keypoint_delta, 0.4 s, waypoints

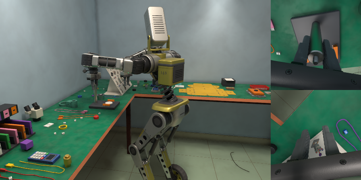R -85 424 1780, 0 100 0, -67 0 -74, 26. L -326 393 1533, 0 100 0, 57 0 82, 24. Base. Camera 540, 0 26 97, 100 1 0

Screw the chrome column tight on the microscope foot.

R500500500500501498501500498 L502500498512499477488499524 B500500500
